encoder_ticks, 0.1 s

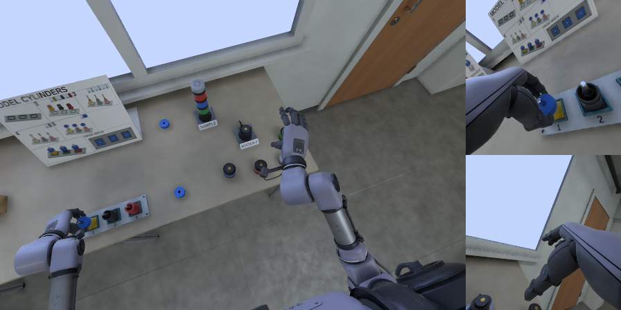R joints -19 14 140 148 50 -125, 456 -265 1124, 72 -12 -68, 57 -46 68, 96, tips 15 -12 123, 26 105 124, 5 106 125, -16 106 122, -40 102 103. L joints -12 37 98 21 -51 25, 430 497 914, -1 1 -100, -97 -25 0, 37, tips 14 -20 124, 23 -73 125, 5 -71 125, -12 -41 58, -27 -38 54. Torso joints 598. Base. Camera 213 -19 1685, 34 -12 -93, -34 -94 0
1833,2208,3642,3735,2618,626,96,15,-12,123,26,105,124,5,106,125,-16,106,122,-40,102,103,1917,2468,3163,2282,1468,2337,37,14,-20,124,23,-73,125,5,-71,125,-12,-41,58,-27,-38,54,598,0,0,2048

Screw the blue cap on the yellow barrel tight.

1833,2209,3642,3734,2619,626,96,15,-12,123,26,105,124,5,106,125,-16,106,122,-40,102,103,1922,2559,3132,2619,1522,1945,22,17,-41,119,22,-60,123,5,-61,122,-11,-41,58,-27,-39,52,598,0,0,2048
